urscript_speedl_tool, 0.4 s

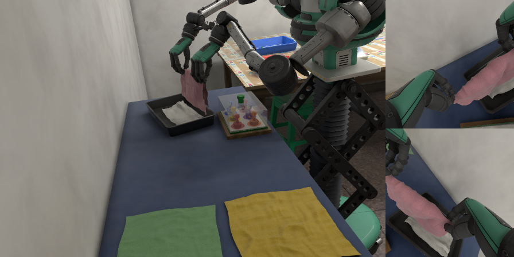R -87 393 1362, 2 100 -5, -84 -1 -54, 0, tips 15 40 124, 21 54 125, 4 54 125, -12 48 122, -28 50 109. L -6 380 1181, -2 100 2, 94 1 35, 1, tips 15 -40 123, 21 -53 125, 4 -59 124, -12 -52 122, -28 -54 109. Base. Camera 608, -5 44 90, 99 11 0

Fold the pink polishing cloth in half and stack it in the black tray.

speedl(in_tool([0.000, 0.000, 0.000, 0.00, 0.00, 0.00]), a=5) # right
rq_move(255) # right
set_thumb([0.000, 0.000, 0.000]) # right
set_index([0.000, 0.000, 0.000]) # right
set_middle([0.000, 0.000, 0.000]) # right
set_ring([0.000, 0.000, 0.000]) # right
set_little([0.000, 0.000, 0.000]) # right
speedl(in_tool([0.000, 0.000, 0.000, 0.00, 0.00, 0.00]), a=5) # left
rq_move(253) # left
set_thumb([0.000, 0.000, 0.000]) # left
set_index([0.000, 0.000, 0.000]) # left
set_middle([0.000, 0.000, 0.000]) # left
set_ring([0.000, 0.000, 0.000]) # left
set_little([0.000, 0.000, 0.000]) # left
set_base([-0.003, -0.197, 0.003])
